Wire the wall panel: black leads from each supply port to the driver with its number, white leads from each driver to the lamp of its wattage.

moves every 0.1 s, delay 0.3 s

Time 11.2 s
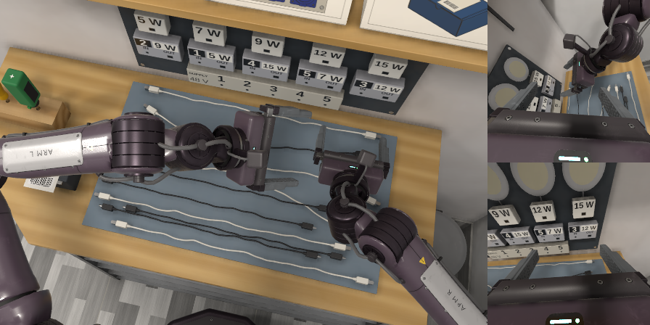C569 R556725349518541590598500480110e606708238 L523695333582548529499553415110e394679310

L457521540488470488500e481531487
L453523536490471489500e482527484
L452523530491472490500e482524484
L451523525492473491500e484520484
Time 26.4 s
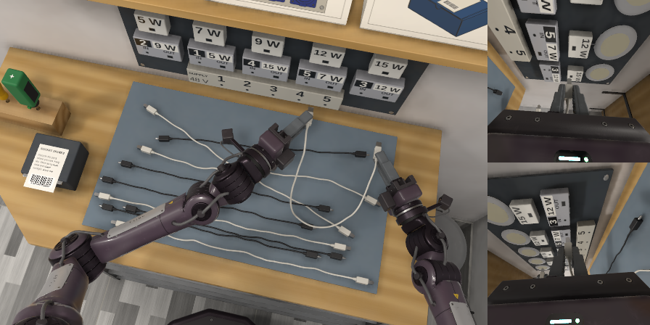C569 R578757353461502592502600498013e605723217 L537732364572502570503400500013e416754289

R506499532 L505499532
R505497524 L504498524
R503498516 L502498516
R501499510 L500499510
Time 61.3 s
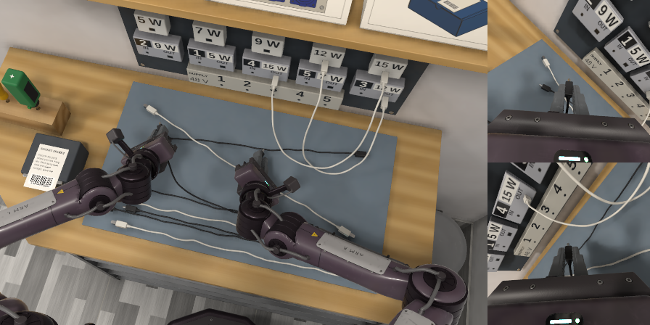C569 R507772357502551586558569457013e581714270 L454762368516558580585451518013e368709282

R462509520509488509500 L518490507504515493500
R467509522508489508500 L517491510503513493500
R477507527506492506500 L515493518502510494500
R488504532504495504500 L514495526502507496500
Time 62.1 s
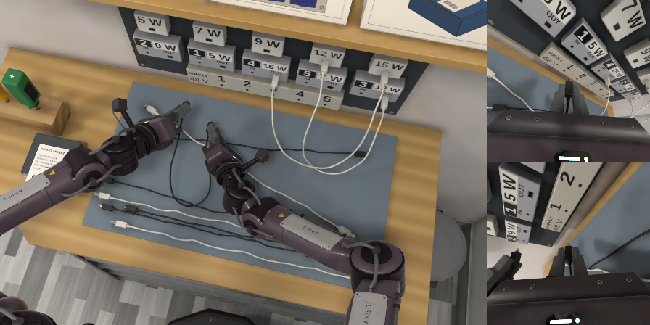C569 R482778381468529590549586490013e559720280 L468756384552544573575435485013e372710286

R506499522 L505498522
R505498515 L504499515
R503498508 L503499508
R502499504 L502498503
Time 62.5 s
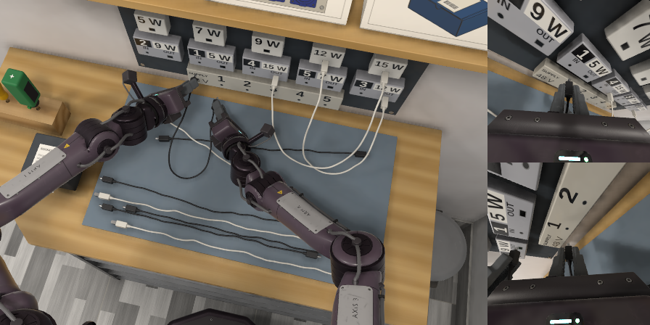C569 R485778396467529590549586490013e551719283 L471756398553544573575436485013e381713294

L501498501
hold
R501498498
hold
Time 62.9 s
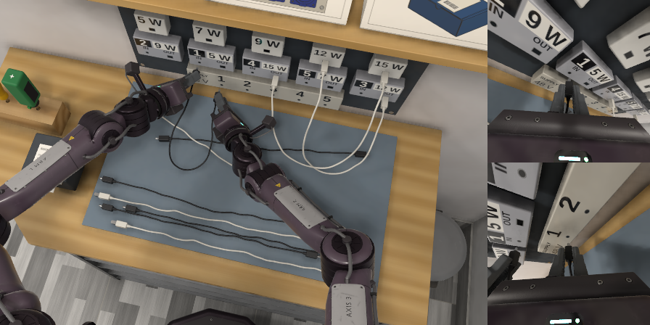C569 R486778399468529590549586490013e548719283 L472756401552544573575436485013e383713295

hold
R502498501 L501500501
R504497504 L502501504
R504497505 L502500505
R503498504 L502499504
R502499503 L502499503
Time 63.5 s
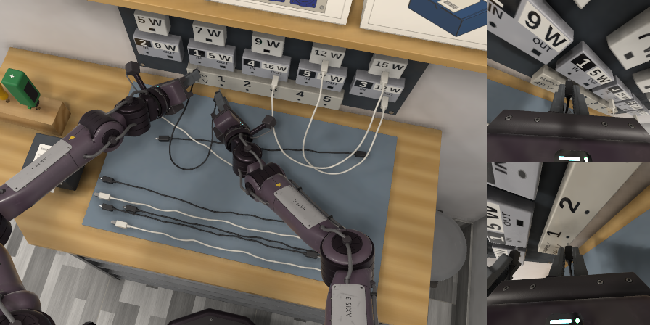C569 R486778399468529590549586490013e548719284 L472756402552544573575436485013e384713296

R502499503 L502499504
R502498504 L502498504
R502498504 L501499504
R502498503 L501499504
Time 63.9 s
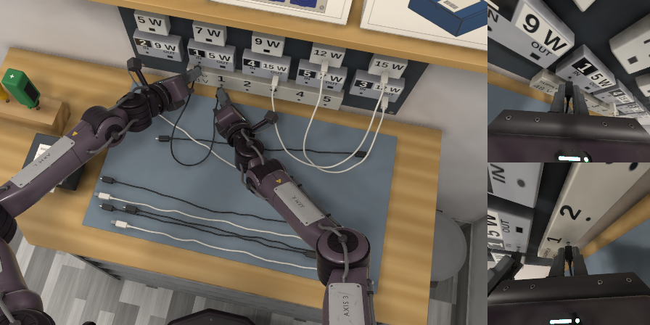C569 R487778402468529590549586490013e546718284 L472756404552544573575436485013e385713297

hold
hold
R502498504 L501499505
R503498507 L502499508
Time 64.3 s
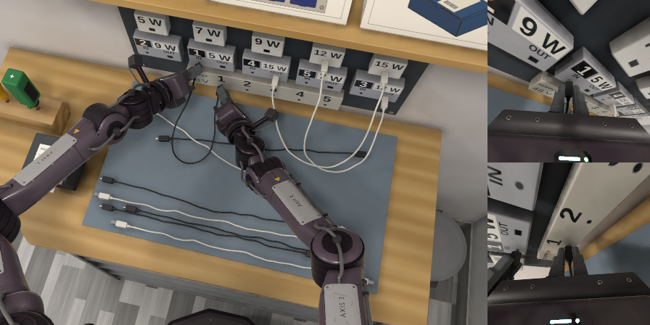C569 R487778403467529590549586490013e544719284 L473756406553544573575436485013e387713298

R503499510 L502499509
R504499510 L503499510
R504498510 L503499510
R504498512 L503499512
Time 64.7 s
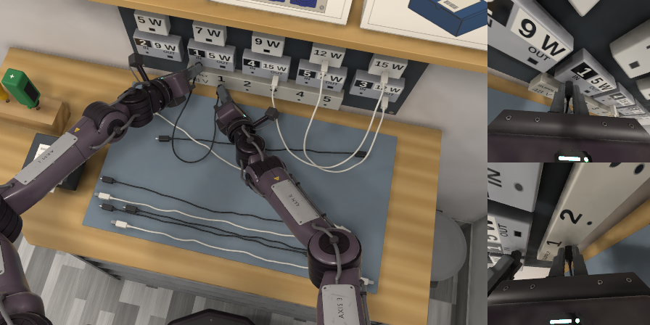C569 R487778404467529590549586490013e541719284 L473756407553544572575436485013e388713299

hold
R504499511 L503499511
R503499507 L502499506
R502498501 L501499501
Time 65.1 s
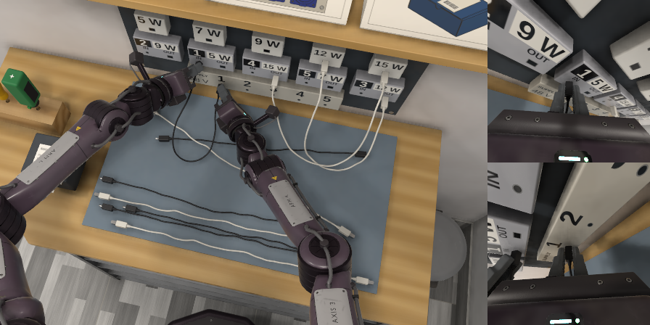C569 R487778404466530589549586490013e537719284 L473756407553545572575436485013e390713300

R501498498 L500499498
R501498497 L499499496
R501498497
hold
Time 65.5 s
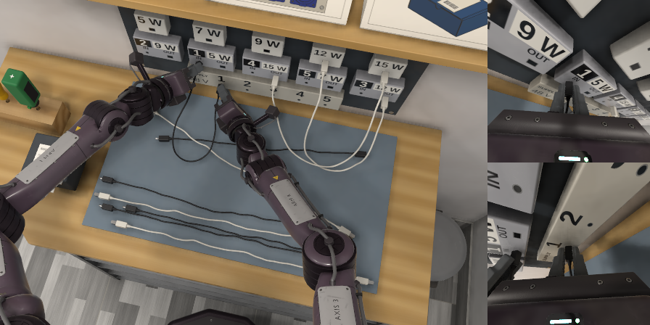C569 R487778404467529590549586490013e542719284 L473756407553544573575436485013e388713299

hold
hold
R501498497500501500514 L500499497500500500514
hold
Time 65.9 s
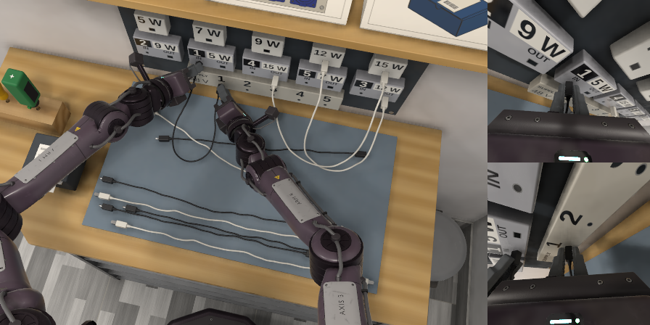C569 R487778404467529590549586490013e543719284 L473756407553544573575435485013e387713298

R501498496500500500500
hold
hold
L500498497
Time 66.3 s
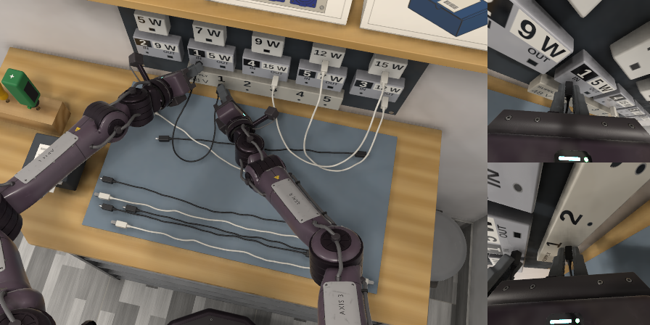C569 R487778404468529590549586489013e543719284 L473756407553543573575435485013e387714298

hold
R502498495 L498497496
R503496489 L495495491
R506492480 L491491483
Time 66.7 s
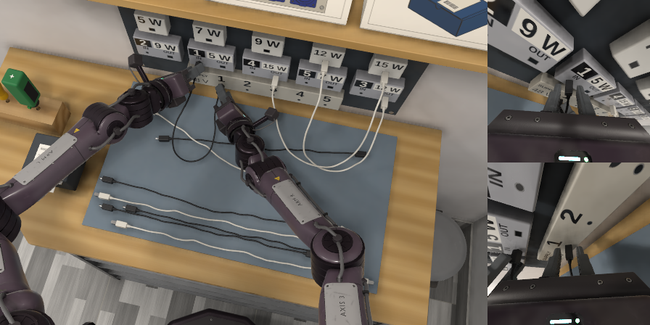C569 R488778404468529590549586490027e544719284 L473756406553544573575435485027e387713298

R506490470e533493495 L488489475
R503489461e535493493 L486490465
R498488455e533495490 L485492458e471488480
R496488451e529496488 L486494454e472485478
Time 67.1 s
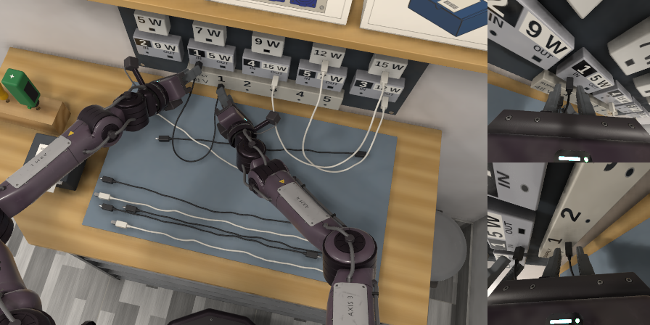C569 R489776398468529590549586489027e556717283 L470754401553544573575435485027e380712293

R495488451e524496488 L487495454
R496491460e517498491 L490496462
R497494471 L493497472
R499497485 L497499486
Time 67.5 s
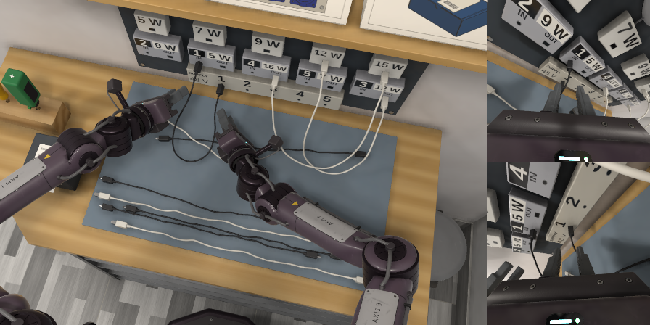C569 R489771378468529590549586489027e570714278 L463751383553544573575435485027e367705282

R500499495 L499499495
hold
hold
R500499498
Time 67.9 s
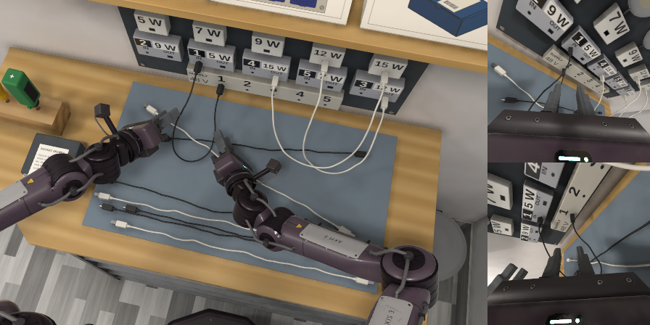C569 R488769367468529590549586489027e574714276 L460750373553544573575435485027e363702278

hold
L501499499
hold
hold
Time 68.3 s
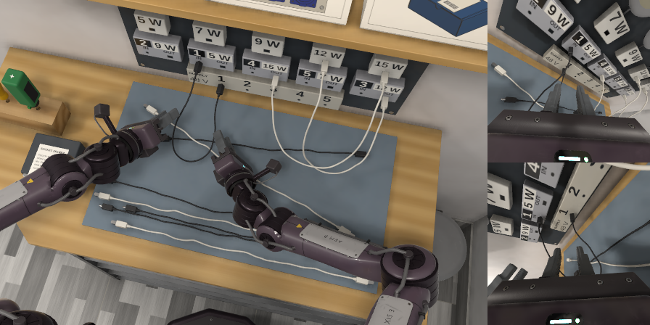C569 R488769367468529590549586489027e573714276 L460750373553544573575435485027e363702278

L502500499
hold
hold
L500499499
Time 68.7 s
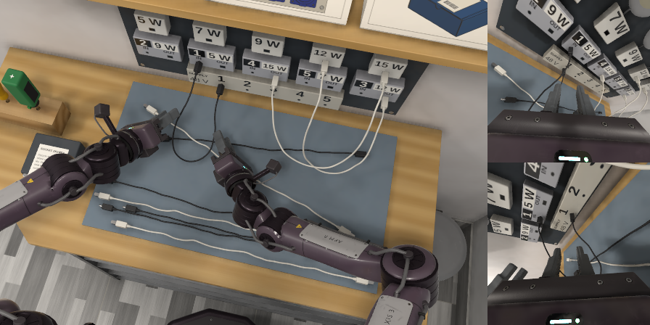C569 R488769367468529590549586489027e573714276 L461750373553544573575435485027e363702278

hold
R501496499 L500496499
R501490499e499491501 L501490499e501492502
R501483499e498483501 L501483498e502484502
R501481498e497481501 L501481498e502482501
R500486498e498486500 L501486498e502487502
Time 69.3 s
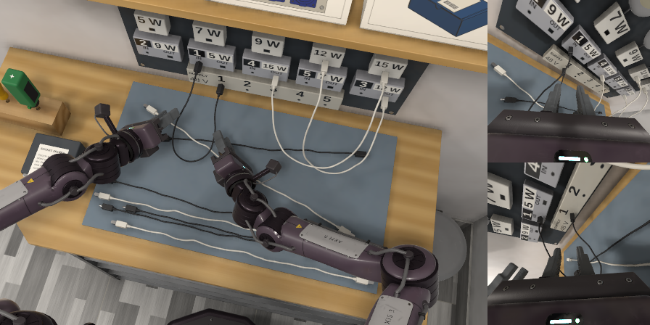C569 R487768367468529590549586489027e574714276 L460750373553544573575435485027e363702278

L501493499
R501498499
R501499499
hold
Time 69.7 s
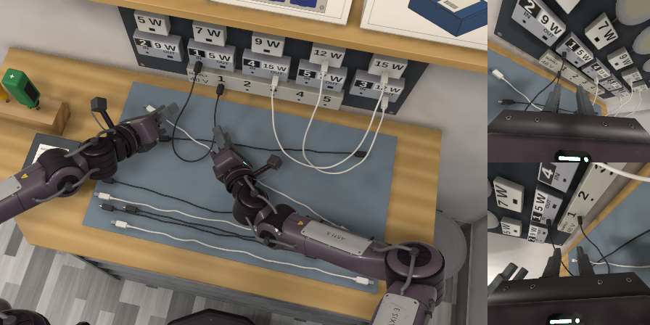C569 R487761367468529590549586490027e573706276 L461742373553544573575435485027e363694278

hold
R505499495499502499500 L498500496500499501500
R511501492498504498500 L496503495500498502500
R519503487496506496500 L493507492500496504500
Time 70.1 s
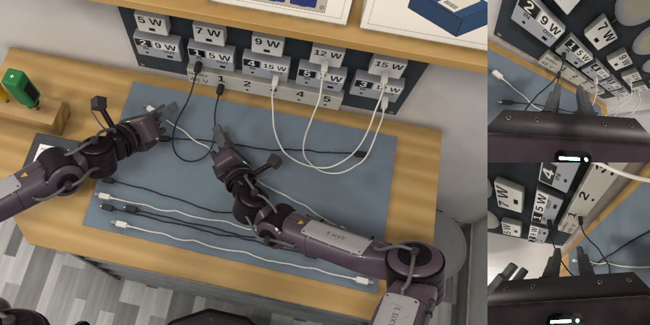C569 R488761367468529590549586489027e573706276 L461742373553544573575435485027e363694278

R527505482493509495500 L490511489499493506500
R533505478492512494500 L487513488499492507500
R536506475491513493500 L486514486499491507500
R537506474491514493500e515496488 L485515486498491507500
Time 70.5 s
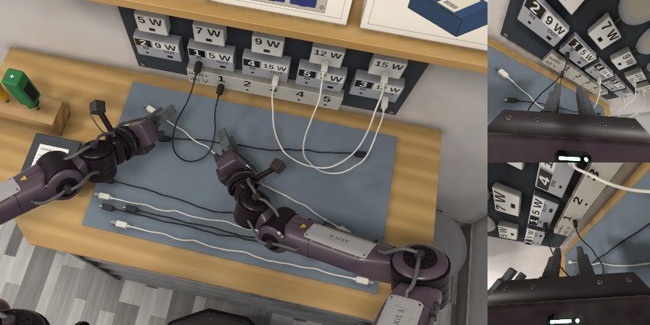C569 R494763363476535590552583481027e578705273 L458745371547546575578439489027e362694277

R538506474491514493500 L485515486498491507500
R538506474491514493500 L485516486498491508500
R538506473490514493500 L485515486498491508500
R537506473490514493500 L485514487499491508500
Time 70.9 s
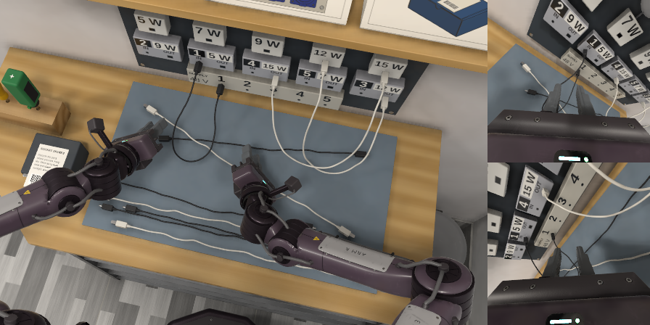C569 R510765353499549587554574460027e585704267 L451752365531553579585447501027e361694275

R536506475491514493500 L486514489499491507500
R534506476491514493500 L488514492498491507500
R532506478490514492500 L489513496498491508500
R530506479490514492500 L490512499499491508500
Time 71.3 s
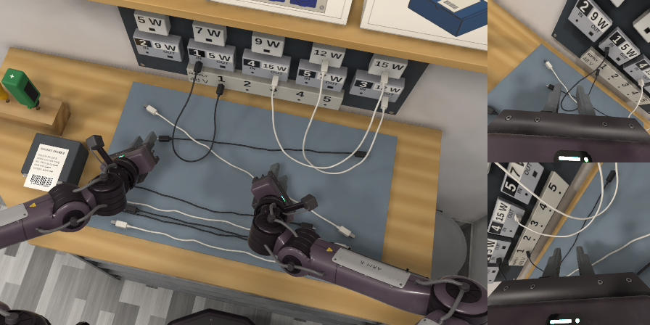C569 R526768342522560577551560439027e590708258 L444759359514558581590458515027e362697275

R529505480490514493500 L491512501499491508500
R528505480490514493500 L491512501498491508500
R528505480491514493500 L491511501498491507500
R528504480491514492500 L491511501499490507500
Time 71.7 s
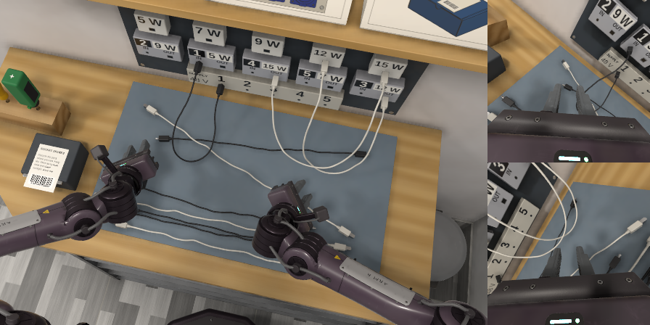C569 R541771333544566560542544421027e589716249 L439765358496560580591469528027e366702278

R528504480490514492500 L491510501499490508500
R527505480491514493500 L492510502498491508500
R526505480491514493500 L492511503498492507500
R521504484492512494500 L495511507499493506500
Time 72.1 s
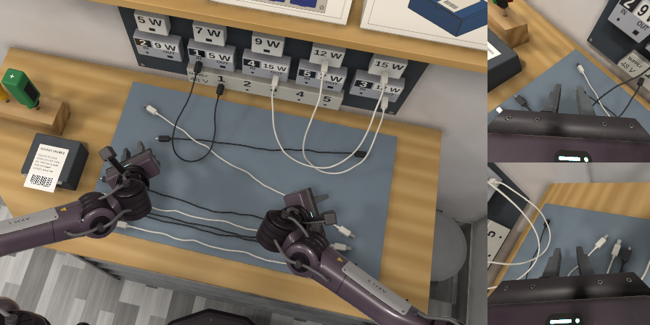C569 R553773324563567539528527408027e587721245 L435770359477561576588480542027e371706283

R514506488494510495500 L498510513499493505500
R508507493495507496500 L502510521499495504500
R504508496496505497535 L505510527499497503535
R501509498497504498500 L507508530500497503500
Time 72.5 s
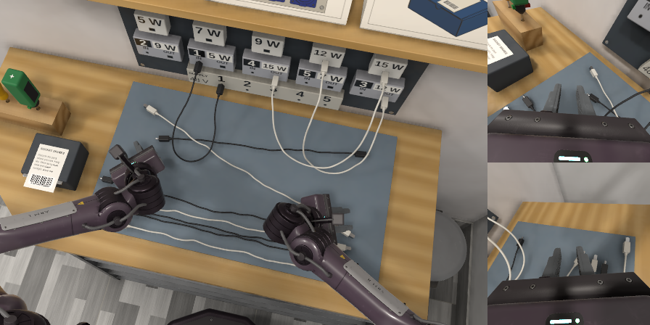C569 R564776317575564517511513401027e584724244 L432775362462560571584490553027e378711287

R501509499497504498500 L507508531500497502500
R500509499497504498500 L508508532500498502500
R500509499498504498500 L507508531500498502500
R499509499498504498500 L507508531500498502500
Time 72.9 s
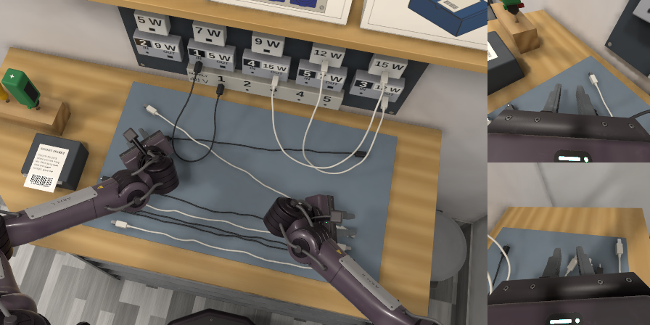C569 R565779316578562508504507400027e582726246 L434779373455559568581495558032e386716290

R500508499498504498500 L507508530500498502500
R500507499498503498500 L507506524500498501500
R500505499498502499500 L505504519500499501500
R500503499499501499500 L503502511
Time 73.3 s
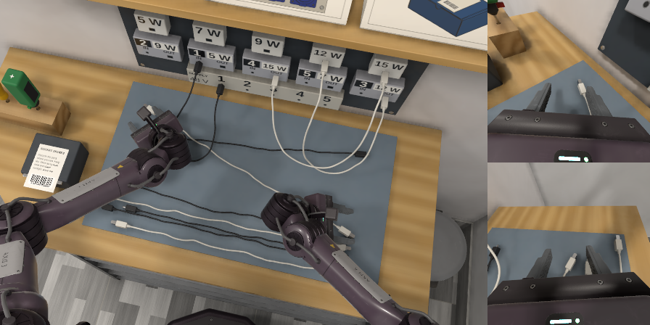C569 R565784316581559499497503400062e577728249 L437784390450557565579499561062e404719298

L501500504500500500500
hold
R499499499
hold
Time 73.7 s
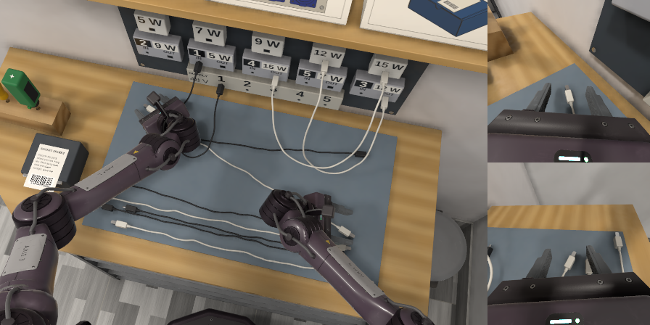C569 R566787316582557496494500400062e575729250 L439786397448557564578500563062e411719300

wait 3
L499498499
hold
L499499499
hold
hold
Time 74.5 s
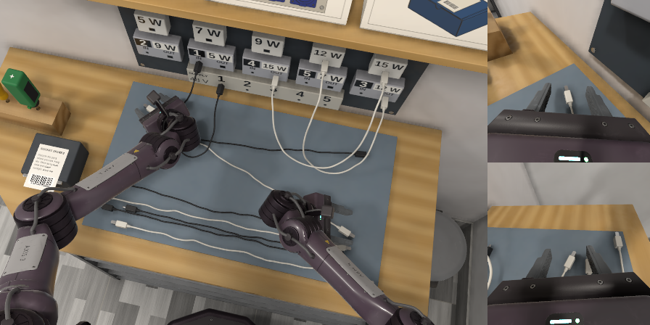C569 R565787316582557496494500400062e575729250 L439786397449557564578500563062e411719300

R500501499500501500472 L500501499500499500467
R500503500 L500503499500498500500
R499505500500501500500 L500504499500497500500
R499507500500502500500 L500505499500497500500
R499507500500502500500 L500506499500497500500
R499507500500502500500 L500507500500497500500
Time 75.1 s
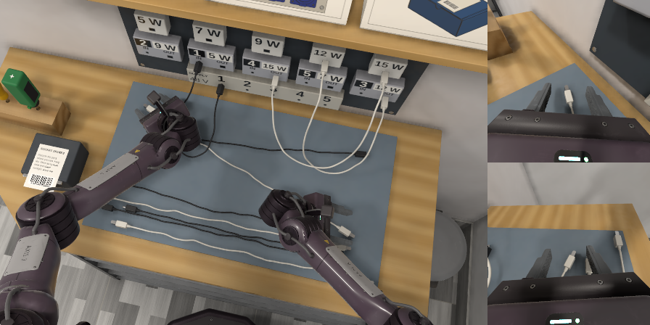C569 R565788316582557495493500400062e574730251 L439788398447557563577500564052e413720300

R499508500 L500507500500497500500
R499509500500501500500 L500508499
R500510499 L500510499500499500500
R500511499 L500511499
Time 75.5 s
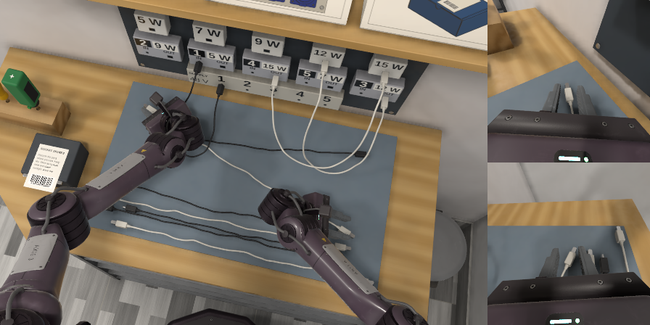C569 R565791317582557492490500400034e571731252 L439791398444557560574500568029e419720300

R500509499 L500508499
R500505499 L500504498
L499501498
hold
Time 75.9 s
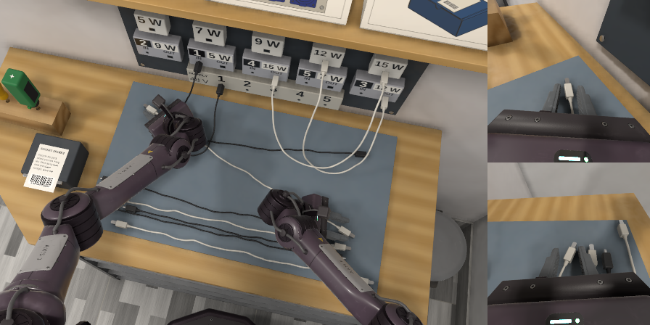C569 R565796317582557491489500401034e569732252 L439795398443557559572500569029e423721300

L499500499500500500500
R500501500501500501466 L500500499500500500471
L500500499
R500501499500500500500
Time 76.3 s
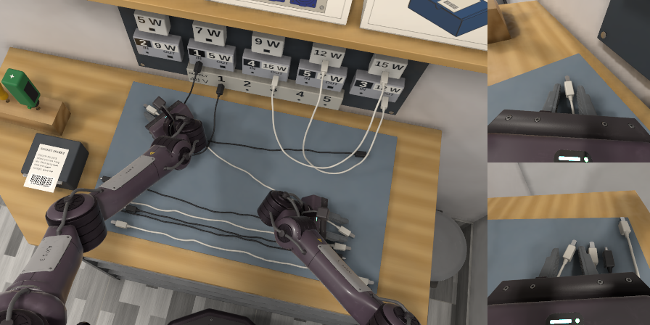C569 R565797316582557491489500401034e569732253 L439797398443557559572500569029e425721300

hold
hold
hold
hold
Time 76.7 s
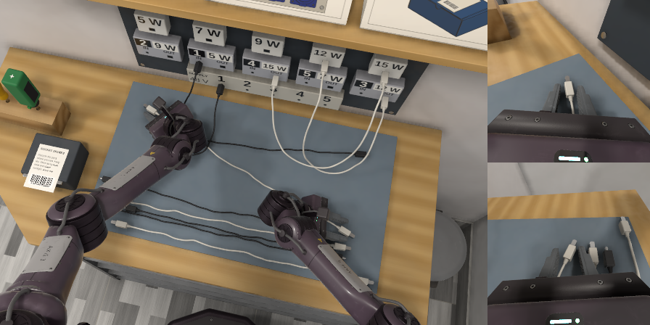C569 R565797317582557491489500401031e568732253 L439797398443557559572500569025e425721300

hold
hold
hold
hold
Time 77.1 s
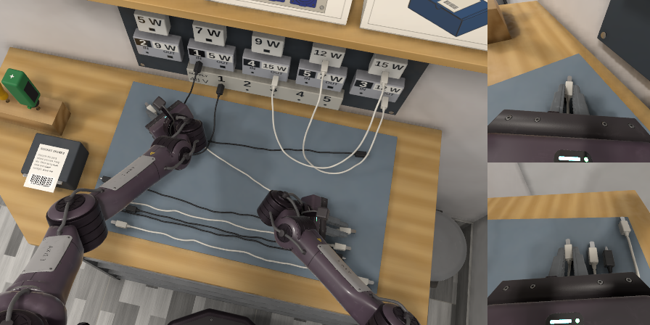C569 R565797317582557491489500401013e568732253 L439797398443557559572500569013e425721300

hold
R500498499502499501500 L500497497500501498500
R499494499503498502500 L500493495501501497500
R498487499505496504500 L499487491502502495500
R497481500507494505500 L499482487502504492500
R495479501508493505500 L499477484503505490500
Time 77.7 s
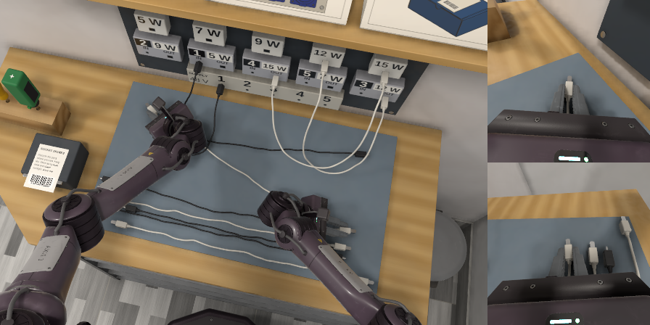C569 R565796317581558493490502400013e569732252 L439796398445558560573499568013e423721300

R492479504510492506500 L500477481503505489500
R489481508511491508500 L502479480503506488500
R487482512512491508500 L503480478504506487500e465503478
R485484514512490508500 L503481476504506486500
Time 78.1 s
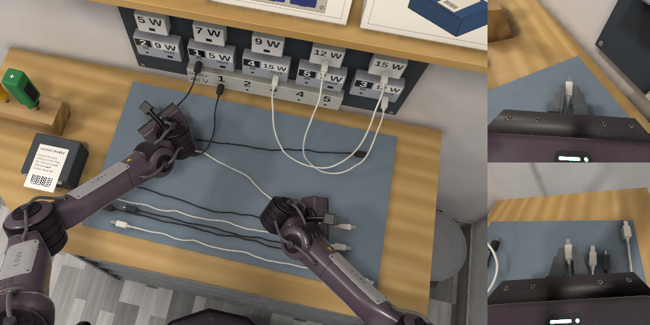C569 R562787318575565510501514401013e579728247 L439787391458562566576485563013e401722294

R484484515512489509500 L503481476504507486500
R483485514512490509500 L503481476504507486500
R483485514513490509500 L503481475504507486500
R483484515513489509500 L503481476504507486500
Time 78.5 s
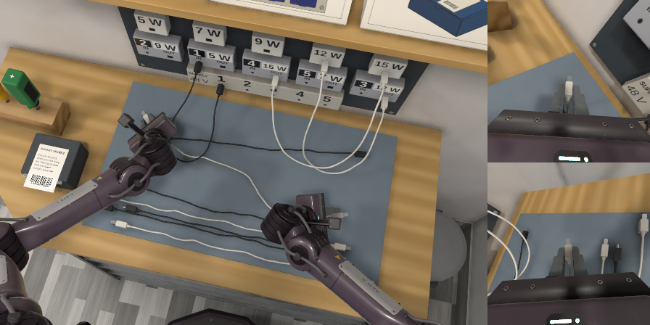C569 R556780324563571533513533406013e585724244 L441778381479565573577465554013e385722283

R483484515513489509500 L503481476504507486500
R483484514512490509500 L503481475504507486500
R483484514512490509500 L503481476504507486500
R480485515513490509500e508485506 L502480480504507486500
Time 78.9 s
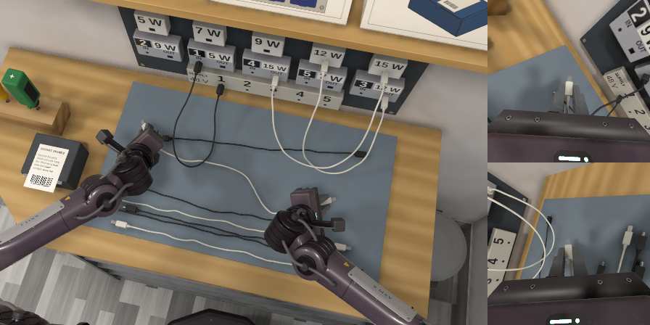C569 R548773331545570556521552417013e591718243 L442770370501562578572445543013e372717272

R477487516513489508500e505487510 L502480486504507486500
R473489518513489508500e500491513 L501481494504507486500
R468491520513490509500e496496515 L500481502504507486500
R466493520512490509500 L499481508504507486500
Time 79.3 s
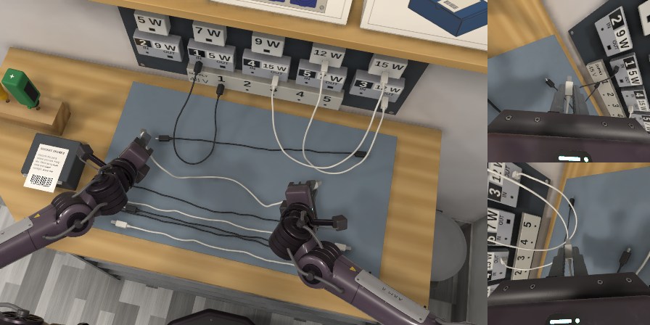C569 R539767338526562574524570432013e595712245 L443761361522554581562428531013e362706265

R464494520512489509500 L499480511504507486500
R464494520513490509500 L499480510504507486500
R465493520513490509500 L499479510504507486500
R465492520513490508500 L498479510504506487500
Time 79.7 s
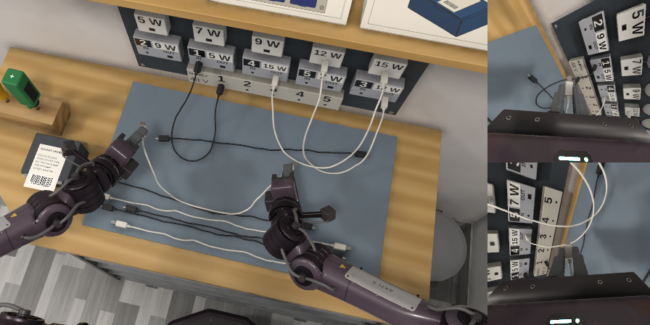C569 R523764347505549587523584451013e591712252 L443753365541542581548415520013e358698263

R465493519512489508500 L498479510504507487500
R465493518512489509500e482507515 L498479510504507486500
R465493518512490509500e479508516 L498479511504507486500
R466492519512490509500e476510516 L499479510504507486500
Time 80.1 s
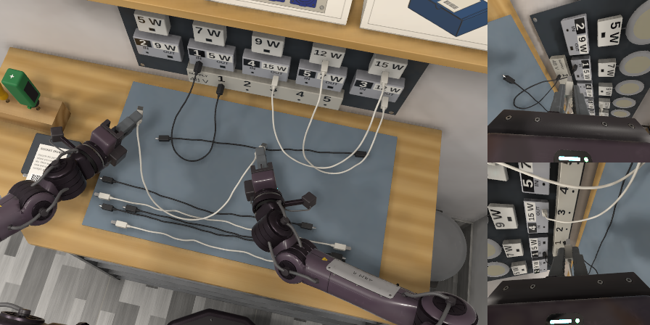C569 R507761356485531594517594471013e584716258 L442744370557527577531405511013e357695263

R467493519512490509500e474510515 L499479510504506486500
R473493522511491507500 L500482514503505488500
R481495525508493505500 L502486520502505491500
R492496531505496504500 L505490528502503495500
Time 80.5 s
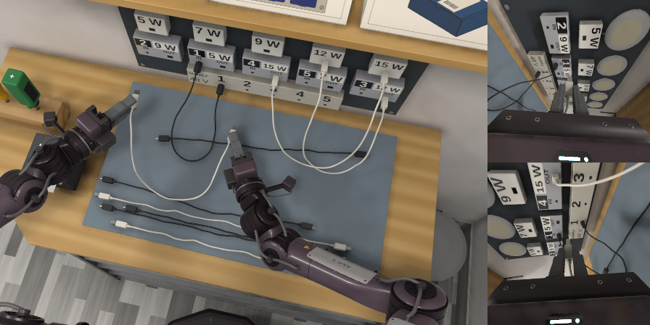C569 R491758365468510594506599491013e574720264 L441735375569509572510401503013e358698264

R499497535503498502500 L508495533501501498500
R504498537501499501500 L509497535500500499500
R505499535 L509498534
R504499530 L508499529
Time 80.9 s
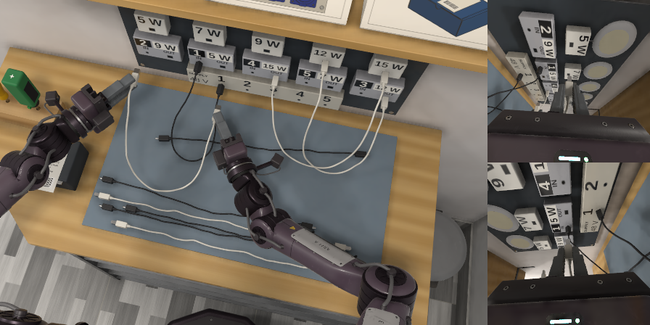C569 R486756379460500592501600501013e563722270 L442731387573500569500400500013e365707270

R502498524 L506498523
R500498517 L504498516
R499499510 L503498510
R500498505 L502499504
